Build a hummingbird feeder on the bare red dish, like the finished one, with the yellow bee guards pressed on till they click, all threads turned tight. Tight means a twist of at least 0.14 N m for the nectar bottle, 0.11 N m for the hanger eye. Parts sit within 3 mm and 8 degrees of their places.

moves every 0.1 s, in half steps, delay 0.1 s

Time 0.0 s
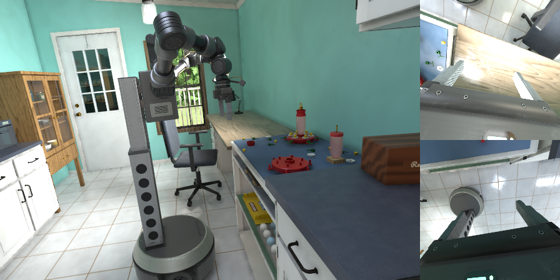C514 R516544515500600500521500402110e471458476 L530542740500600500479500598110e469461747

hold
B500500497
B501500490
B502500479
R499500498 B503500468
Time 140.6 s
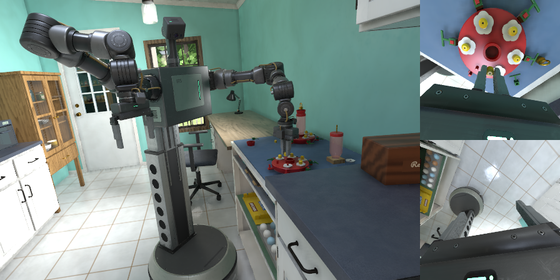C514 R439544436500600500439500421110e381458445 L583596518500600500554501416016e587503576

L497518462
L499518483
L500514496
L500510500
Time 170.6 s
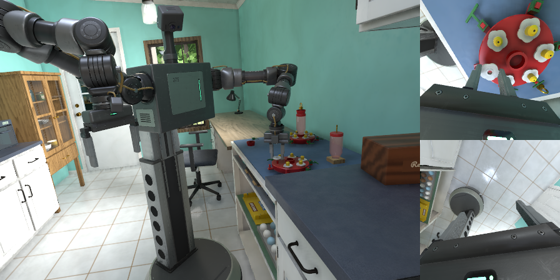C514 R438544398500600500436500423110e380457408 L574601524500600501589500455036e601506571

L500502500
L502504499
L502506499
L502508499
L500512500497500499500
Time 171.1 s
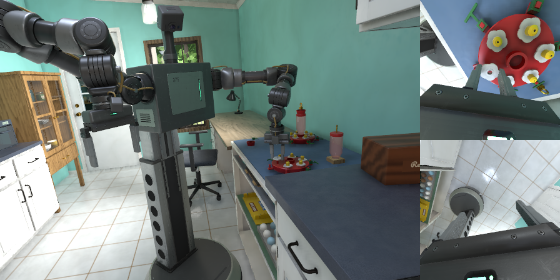C514 R438544398500600500436500423110e380457408 L574602524500600501589500455036e601507571

L500512500
L501512502
L501512502
L500512500
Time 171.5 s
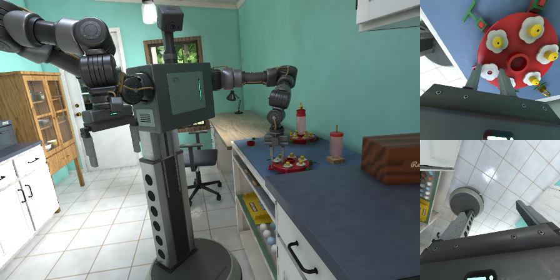C514 R438544398500600500436500423110e380457408 L574605524500600499589500455036e601509572

L500512500
L500512500
L498508501500500500511
hold
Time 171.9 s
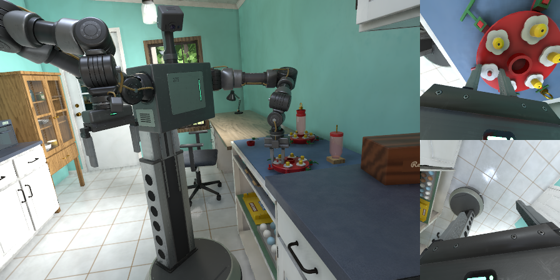C514 R438544398500600500436500423110e380457408 L574607524500600499589500455036e601511571

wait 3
L500500500
hold
hold
L501480502
L502458510500502500482
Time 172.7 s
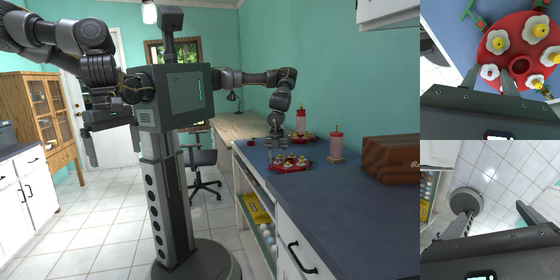C514 R438544398500600500436500423110e380457408 L574607524500600500589500455047e601511571

L505448541500508500500
L509452577500512500500
L514468603500514500500
L516488613500514500500e487486621
